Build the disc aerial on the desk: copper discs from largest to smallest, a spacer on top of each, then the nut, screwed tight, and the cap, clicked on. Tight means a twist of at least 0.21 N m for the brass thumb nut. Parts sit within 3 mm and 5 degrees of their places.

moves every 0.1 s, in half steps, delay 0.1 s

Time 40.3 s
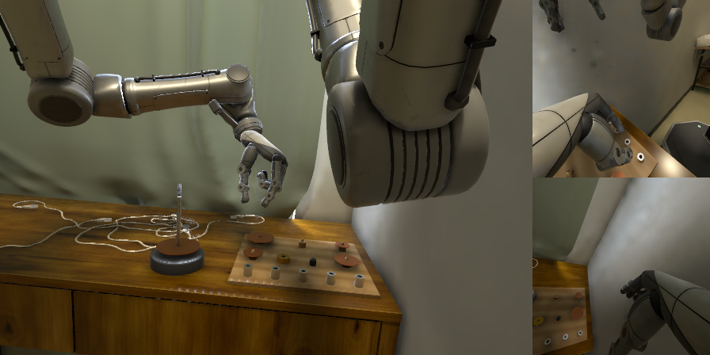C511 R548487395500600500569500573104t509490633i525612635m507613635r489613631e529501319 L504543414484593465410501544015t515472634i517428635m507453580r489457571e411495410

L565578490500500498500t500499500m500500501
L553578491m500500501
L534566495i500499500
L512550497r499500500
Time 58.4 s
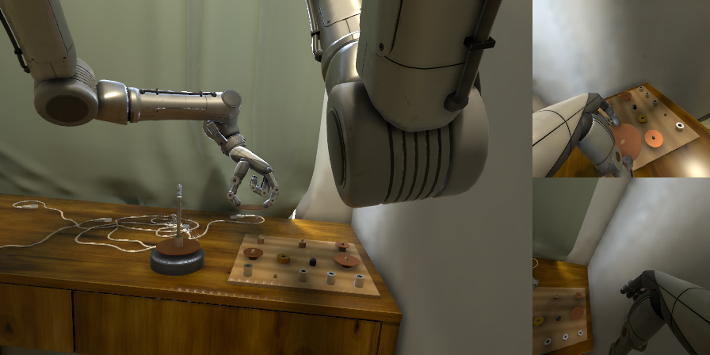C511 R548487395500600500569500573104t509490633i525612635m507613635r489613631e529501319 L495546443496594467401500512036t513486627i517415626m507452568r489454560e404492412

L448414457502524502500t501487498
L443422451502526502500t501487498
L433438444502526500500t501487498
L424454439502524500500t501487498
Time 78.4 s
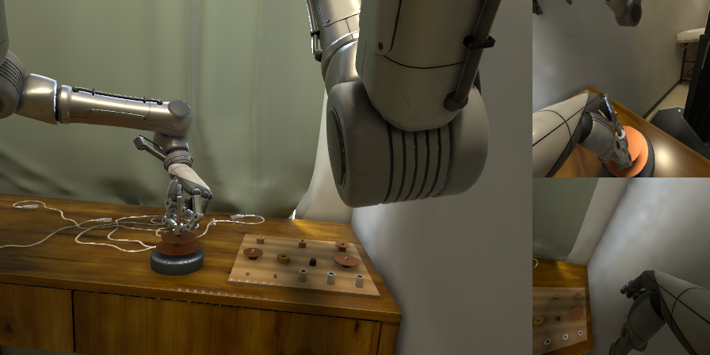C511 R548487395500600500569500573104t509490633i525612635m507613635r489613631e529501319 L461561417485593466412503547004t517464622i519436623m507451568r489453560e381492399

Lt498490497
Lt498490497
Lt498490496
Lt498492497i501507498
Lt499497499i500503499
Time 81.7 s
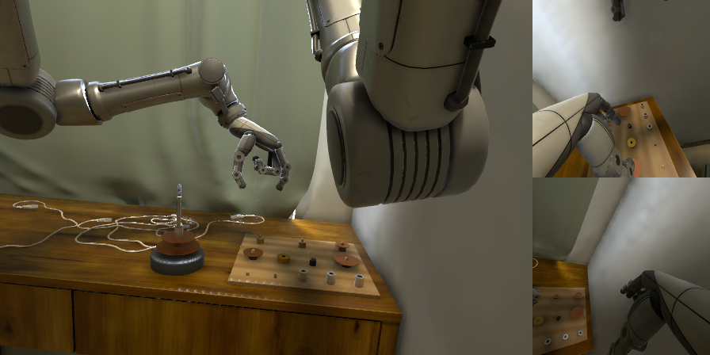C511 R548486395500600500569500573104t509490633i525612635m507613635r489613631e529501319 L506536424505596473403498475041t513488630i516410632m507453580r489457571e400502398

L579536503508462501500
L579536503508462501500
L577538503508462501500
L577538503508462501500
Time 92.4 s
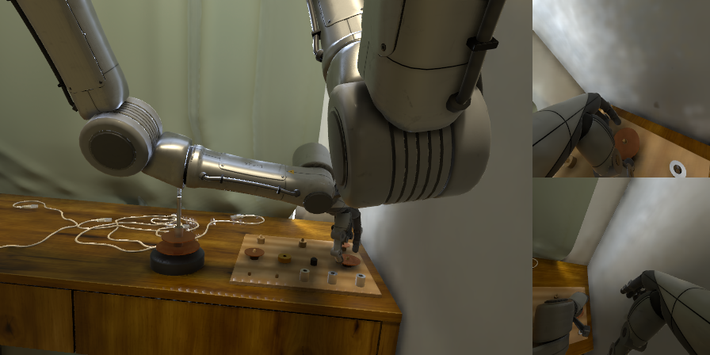C511 R548487395500600500569500573104t509490633i525612635m507613635r489613631e529501319 L553571425515598491441502419042t512489630i516409632m507453580r489457571e446510384

hold
L500498498
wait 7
Lt501498498i500502498
Lt501495495i500505495
Lt501495495
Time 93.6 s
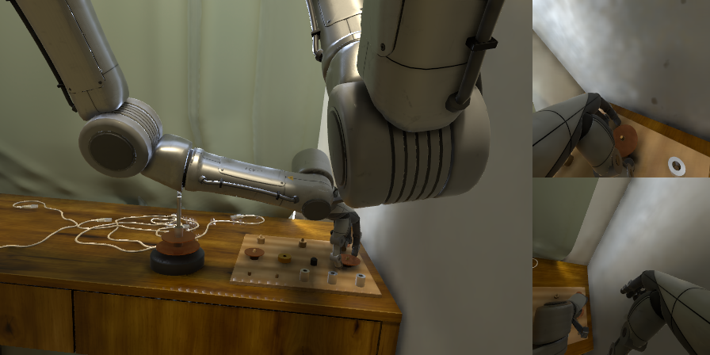C511 R548487395500600500569500573104t509490633i525612635m507613635r489613631e529501319 L553573425515598491441502419040t513488629i516411630m507453580r489457571e446510383

Lt501496495i500504495
Lt501497496i500504496
Li500505498
Lt500498499i500505499
Lt500498501i500505500
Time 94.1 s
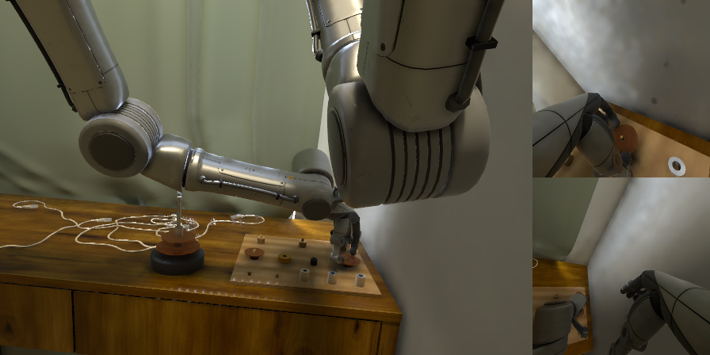C511 R548487395500600500569500573104t509490633i525612635m507613635r489613631e529501319 L553573425515598491441502419030t514482622i516419624m507453580r489457571e446510383

Lt499501503i500501500
Lt500498502i501504498m500500499r500500499
Lt500494501i501508498m500500496r500500497
Lt500495500i501506498
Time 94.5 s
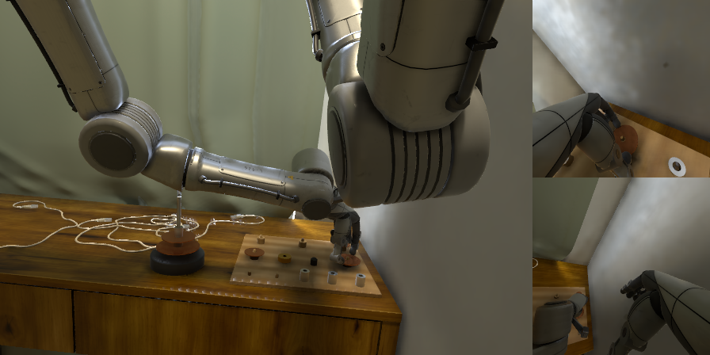C511 R548487395500600500569500573104t509490633i525612635m507613635r489613631e529501319 L553573425515598491441502419030t514482624i517420623m507453580r489456571e446510384

L500498498t500495499i501507498m500500497r500500497
L500492498t500494499i501508498m500500497r500500497
L500484498t500493499m500500497r500500497
L498474496t500492499i501509498m500500497r500500497e496492518
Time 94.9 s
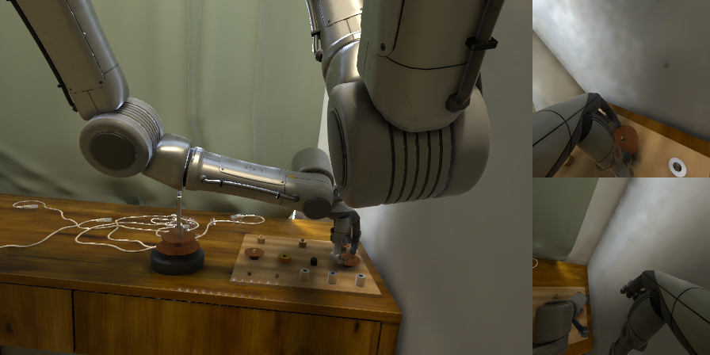C511 R548487395500600500569500573104t509490633i525612635m507613635r489613631e529501319 L553572425515598491441502419029t514482624i517421623m507452575r489456566e446510384

L498468496t500491498i501510497m500500497r500499497e494490523
L500464498
L500468498t500491498m500500497r500499497
L500480498t500491498m500500497
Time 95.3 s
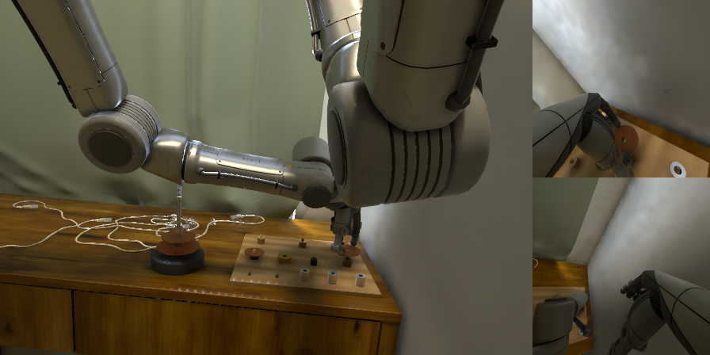C511 R548487395500600500569500573104t509490633i525612635m507613635r489613631e528501319 L553565425515598492441502419029t514482624i517421623m507452572r489455563e444509387

Lt500491498r500499498
Lt500490498m500499498
hold
L498496498
L490488497500506500500
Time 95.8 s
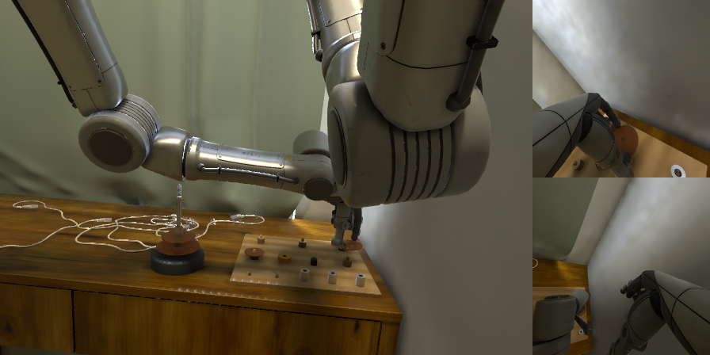C511 R548487395500600500569500573104t509490633i525612635m507613635r489613631e529501319 L553564425515598491441502419030t514482624i517421623m507451568r489454561e444509387

L478478496500514500500
L462466498498524500500
L447456497498530500500
L441448495498534500500
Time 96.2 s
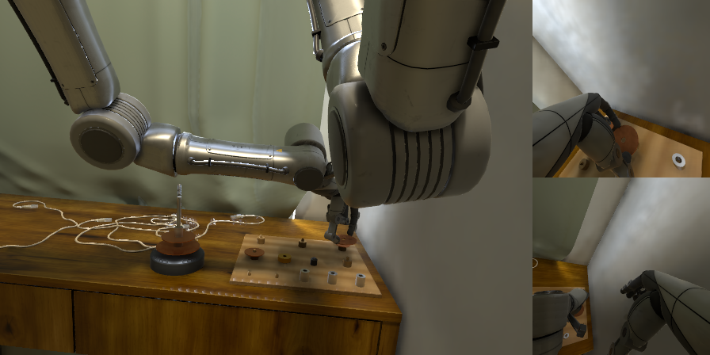C511 R548487395500600500569500573104t509490633i525612635m507613635r489613631e528501319 L547559425514598489431502427030t514482624i517421623m507451568r489454561e433507394

L441446493496536500500
L443446493496536500500e430452569
L443446493496536500500
L441446493496536500500
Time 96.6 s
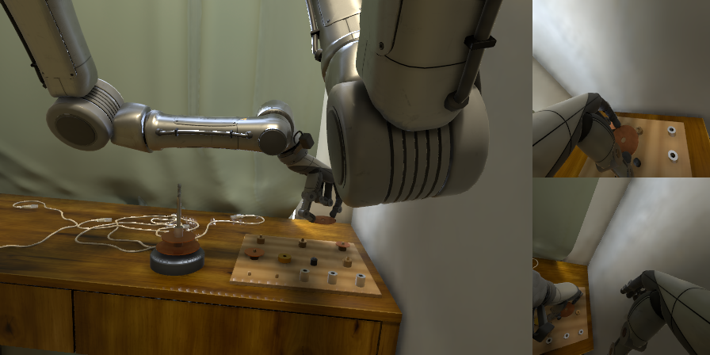C511 R548487395500600500569500573104t509490633i525612635m507613635r489613631e529501319 L534547424511598485415501447030t514482624i517421623m507451568r489454561e418498407

L441446495496536500500
L441448495494536501500
L441450493494538501500
L439454494496538500500
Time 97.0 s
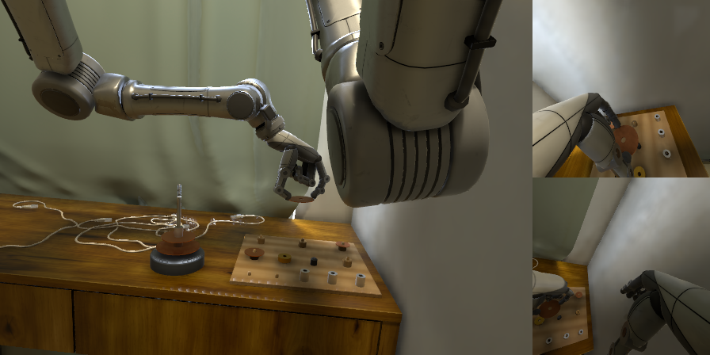C511 R548487395500600500569500573104t509490633i525612635m507613635r489613631e529501319 L521537422506598480404500472030t514482624i517421623m507451568r489454561e404484419

L435462494496536500500
L421468493496536500500
L407472491496536500500
L399482489496536500500
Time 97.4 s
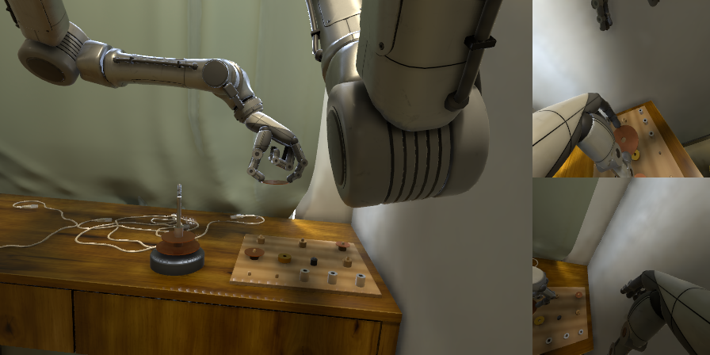C511 R548487395500600500569500573104t509490633i525612635m507613635r489613631e529501319 L505530421500598478400500499030t514482624i517421623m507451568r489454561e391467425

L397492489496536502500
L397498489496536502500
L397498491496536500500
L399496491496534500500
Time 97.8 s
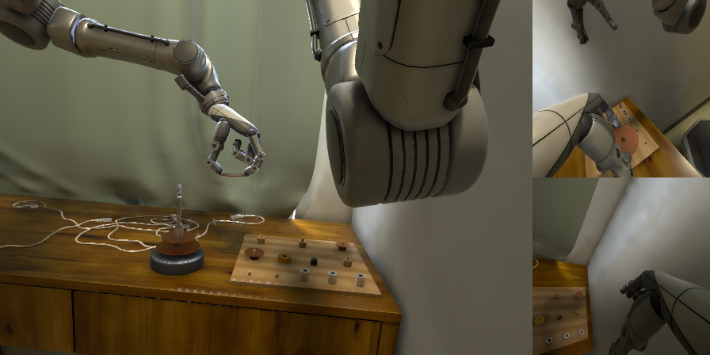C511 R548487395500600500569500573104t509490633i525612635m507613635r489613631e529501319 L482528419494597477403500525030t514482624i517421623m507451568r489454561e378452425

L405498491496532502500
L429500491496526502500
L457502494498518502500
L476510496498510502500
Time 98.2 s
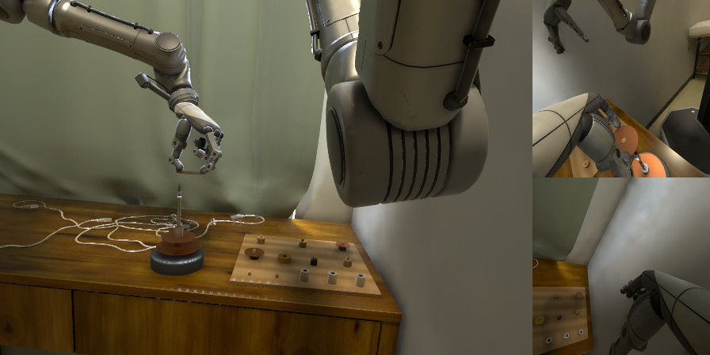C511 R548486395500600500569500573104t509490633i525612635m507613635r489613631e529501319 L464528417490597477411501545030t514482624i517421623m507451568r489454561e371445423

L486518497
L494520499
L498518498
L500512498
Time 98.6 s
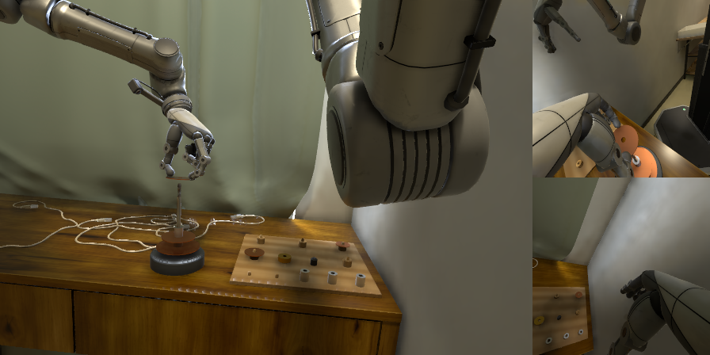C511 R548487395500600500569500573104t509490633i525612635m507613635r489613631e529501319 L462532417488596477412501548030t514482624i517421623m507451568r489454561e371447423

hold
L500498496
hold
hold
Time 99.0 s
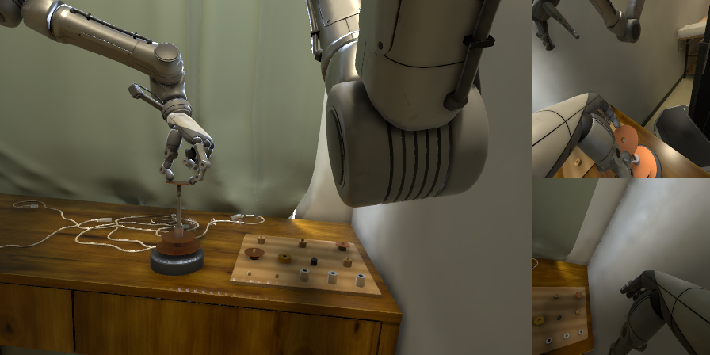C511 R548487395500600500569500573104t509490633i525612635m507613635r489613631e529501319 L461534417488596477412501548030t514482624i517421623m507451568r489454561e371448423

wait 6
L500500498
hold
L502504498
L502504498
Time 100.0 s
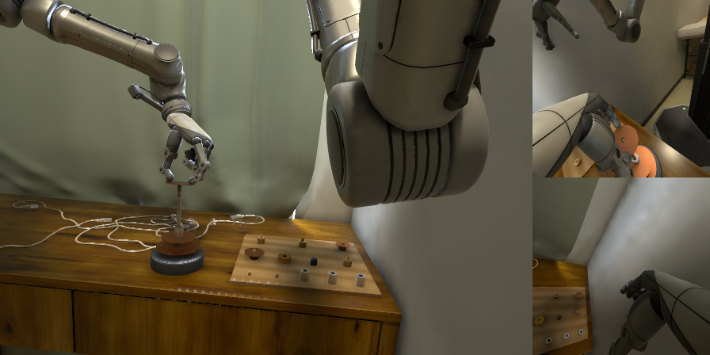C511 R548487395500600500569500573104t509490633i525612635m507613635r489613631e529501319 L462534418488596477412501548030t514482624i517421623m507451568r489454561e372448423

L500502496
hold
hold
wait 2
L500510498496500502500
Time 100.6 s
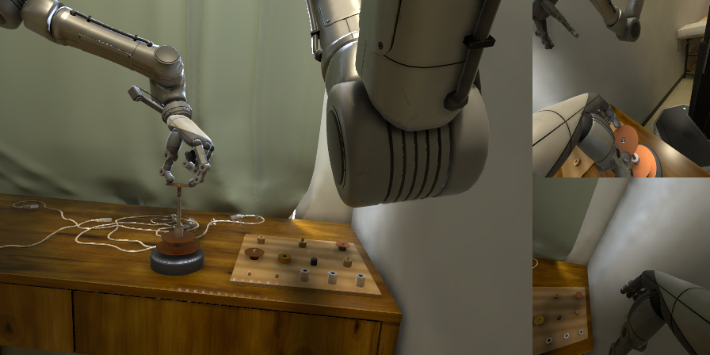C511 R548487395500600500569500573104t509490633i525612635m507613635r489613631e529501319 L462535417488597477412501548029t514482624i517421623m507451568r489454561e372448423

L502520500492500505500
L502524502488500505500
L502522500489500507500
L502518498
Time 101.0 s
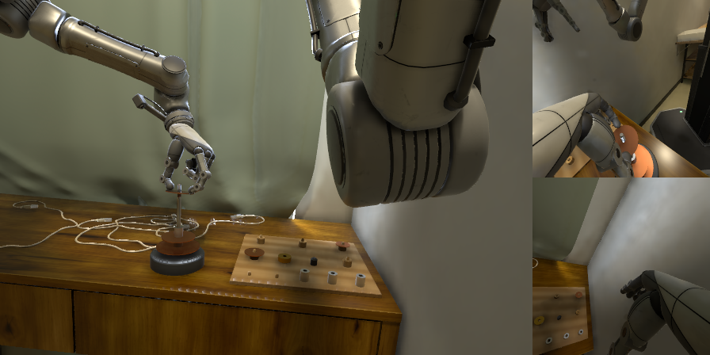C511 R548487395500600500569500573104t509490633i525612635m507613635r489613631e529501319 L462540418484594469412501547029t514482624i517421623m507451568r489454561e375454423

L500512498498500502500
L500506498
hold
hold
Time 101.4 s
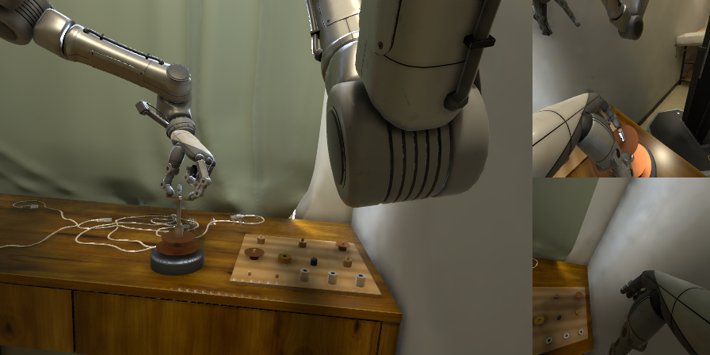C511 R548487395500600500569500573104t509490633i525612635m507613635r489613631e529501319 L462542418483593468412500548029t514482624i517421623m507451568r489454561e376456423

hold
L502516498
L502538498
L500556498
L500560498
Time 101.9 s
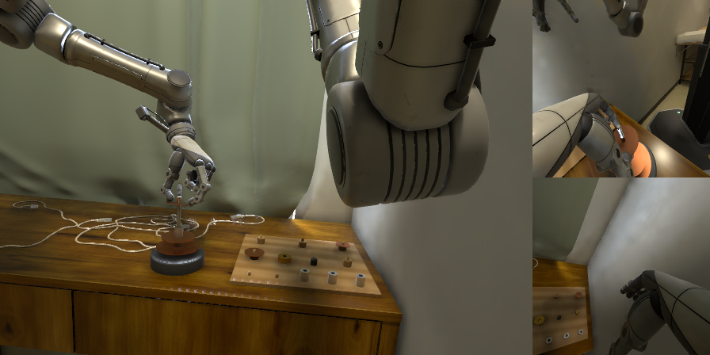C511 R548487395500600500569500573104t509490633i525612635m507613635r489613631e529501319 L462548418483593468412501547030t514482624i517421623m507451568r489454561e378461422

L502548498
L502528498
L500512498
hold
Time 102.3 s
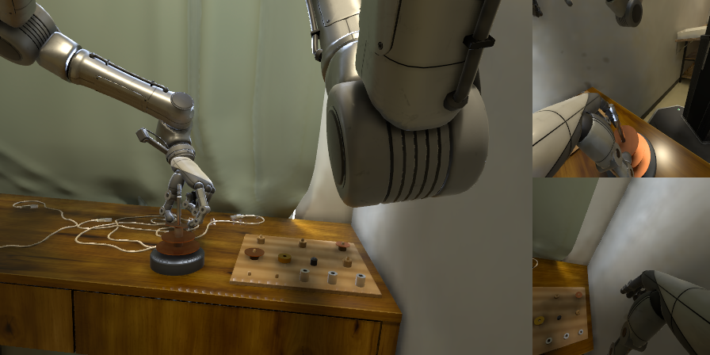C511 R548487395500600500569500573104t509490633i525612635m507613635r489613631e529501319 L462557418483593468412501547029t514482624i517422623m507451568r489454561e380466421

Lt500490499r500499499
Lt500490499
Lt500490498
Lt500490498i501508498
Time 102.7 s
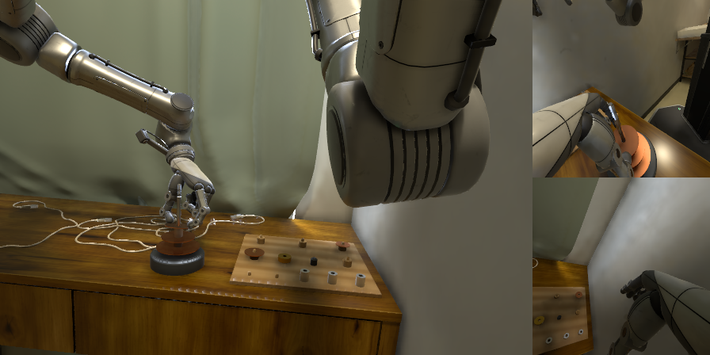C511 R548487395500600500569500573104t509490633i525612635m507613635r489613631e529501319 L462557418483593468412500547029t514482624i517422623m507451568r489453560e380466421

Lt500493499i500505500m500501502r500501503
Lt500497500i500498501m500501506r500503507
Lt500501501i499494503m500501511r500502507
Li499493503m500501510r500501506
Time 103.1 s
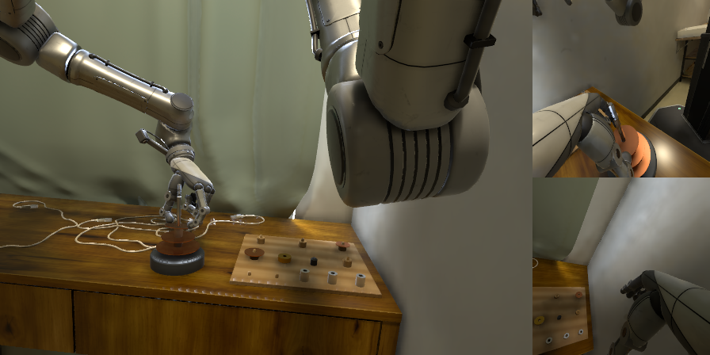C511 R548487395500600500569500573104t509490633i525612635m507613635r489613631e529501319 L462557418483593469412500547029t514482624i517420624m507453574r489456566e380466421

Li499493502r500501505
L502494496t501498498i500498500
L500478496t501494498r500500502
L500458498t501495499
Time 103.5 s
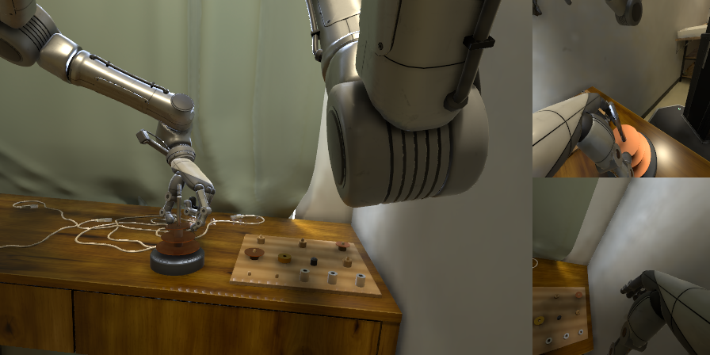C511 R548487395500600500569500573104t509490633i525612635m507613635r489613631e529501319 L462556418483593468412500547032t514482623i516415626m507453580r489457571e380465421

L502430498t500497500i500504499m500500499
L504408500t500495500i501508499m500500497r500500497
L504398502t500494499i501510498m500500496e486436517
L512400501t499504500i500499499m500500501r500500501e494440519
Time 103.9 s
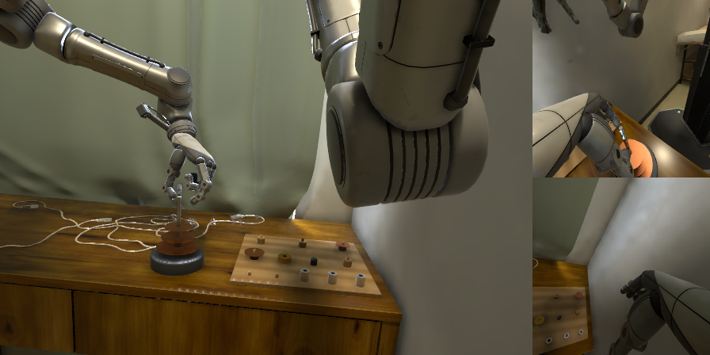C511 R548487395500600500569500573104t509490633i525612635m507613635r489613631e529501319 L462538418484594469412500547022t515476623i517422624m507453578r489457569e376453424

L544428496498502500500t500503499i500498499
L577460491498504498500t500499500i500501500
L599486487498506498500t501492500i500505500
L605502486498506500500t501495500i501505500
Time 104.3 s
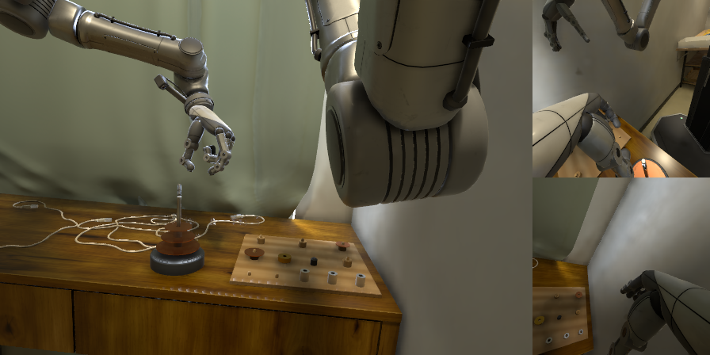C511 R548487395500600500569500573104t509490633i525612635m507613635r489613631e529501319 L477528417483593469413501550021t515476623i517423624m507453580r489456571e385454428

L603516484498506498500t500499500i500501500
L599528485t500496499i501505499m500500499r500500499
L593544485500504498500t500498500i500502500m499500500r500500501
L587554486500506498500t500497499i500503499r500501500
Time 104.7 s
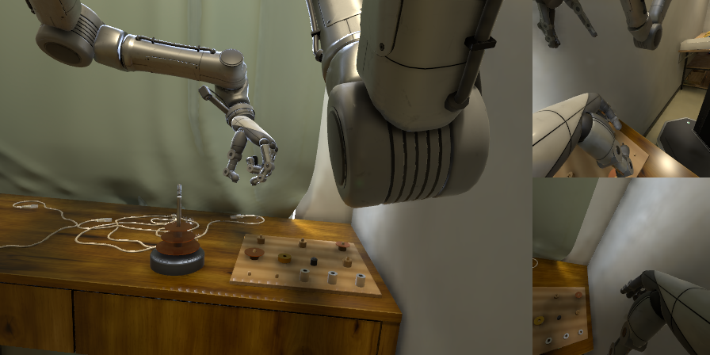C511 R548487395500600500569500573104t509490633i525612635m507613635r489613631e529501319 L499534415482593467415503553015t516471622i518428623m507453580r489456571e405467430

L585560488t500500501i500499500r500500501
L585562488500504498500t500501500
L585560488502504498500t500501500
L583562488502504498500e604532474
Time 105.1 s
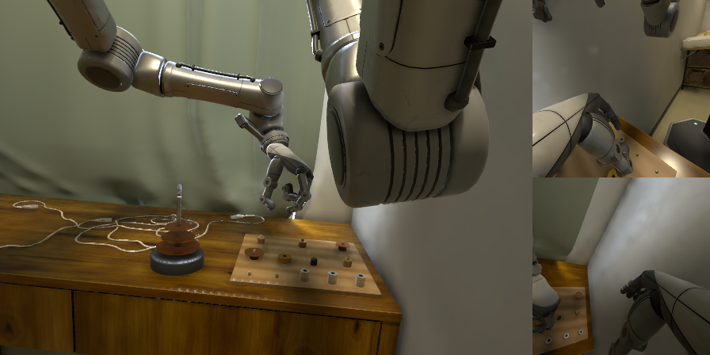C511 R548487395500600500569500573104t509490633i525612635m507613635r489613631e529501319 L517548413481592467418504556015t516472622i518427623m506453580r489457572e427477426

L577568489502504498500e604528468
L563570490502504498500e597528461
L539560492e571524463
L514546497e540516474
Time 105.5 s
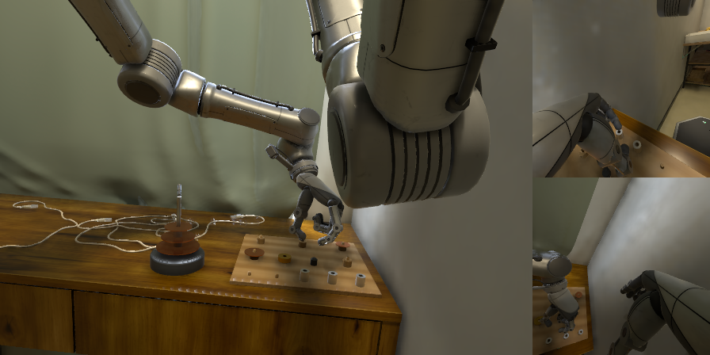C511 R548487395500600500569500573104t509490633i525612635m507613635r489613631e529501319 L531562411481592466419505559015t516472622i518427623m506453580r489457572e447483419

L500526498
hold
hold
hold
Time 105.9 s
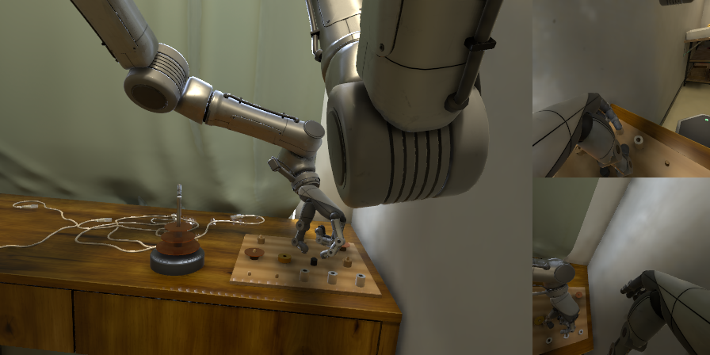C511 R548487395500600500569500573104t509490633i525612635m507613635r489613631e528501319 L531566411481593467419505559015t516472622i518427623m506453580r489457572e448484418

hold
L500498498
hold
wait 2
L493504489
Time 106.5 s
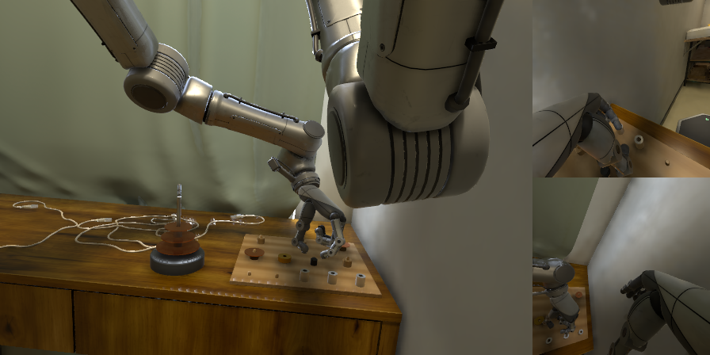C511 R548487395500600500569500573104t509490633i525612635m507613635r489613631e529501319 L531566411482593467419505559015t516472622i518427623m506453580r489457572e448484418

L486510479
L481518472
L479522470
L484522479
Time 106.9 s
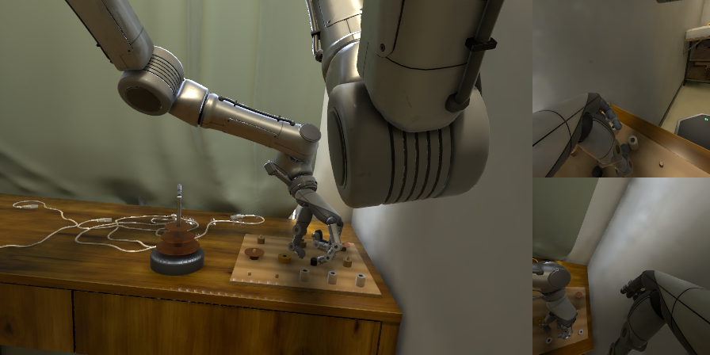C511 R548487395500600500569500573104t509490633i525612635m507613635r489613631e529501319 L528569407481593467419504559015t516472622i518427623m506453580r489457572e444487417

L491522489
L497520494
L502516496
L502510498
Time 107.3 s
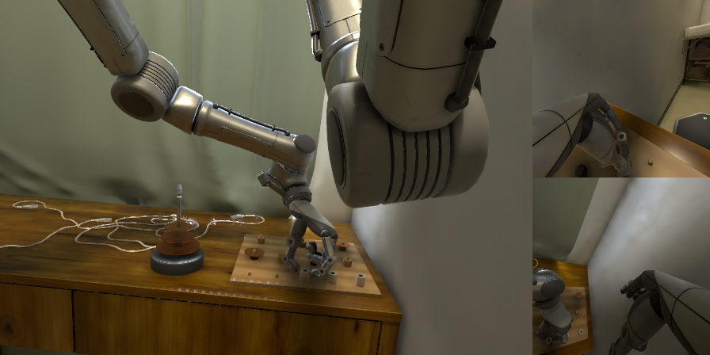C511 R548487395500600500569500573104t509490633i525612635m507613635r489613631e529501319 L527574405482593467419505559015t516472622i518427623m506453580r489457572e445489414

L500502498
hold
Lt500498500i500501500
Lt501495500i500504500
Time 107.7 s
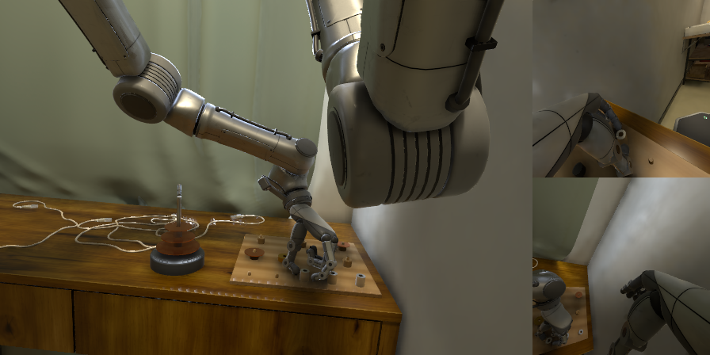C511 R548487395500600500569500573104t509490633i525612635m507613635r489613631e529501319 L527575405482593467419505559015t516472622i518427623m506453580r489457572e445489414

hold
Lt501495500i500505500
Lt501495500i501505500
Lt501495500i501505500
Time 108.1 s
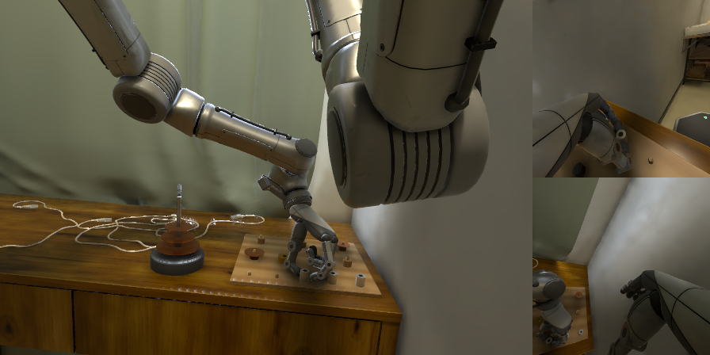C511 R548487395500600500569500573104t509490633i525612635m507613635r489613631e529501319 L527575405482593467419504559008t517466622i518431624m506454580r489457572e445489414

Lt501495500i501505500
Lt500499499i500501499r500500499
Lt500496498i500505497m501499499r500500498
Lt501492497i501508496m501500497r500500497
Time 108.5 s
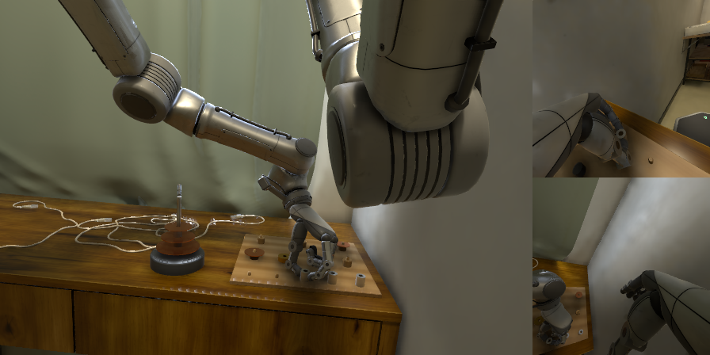C511 R548487395500600500569500573104t509490633i525612635m507613635r489613631e529501319 L527575405482593467419505559004t517464622i519433624m506454580r489456571e445489414

L500496498t500491497i501509496m500500496r500500497
L500490498t501491498r500500497
L500484498t500491498m500500497r500500497
L500474496t500491497m500500497r500500497
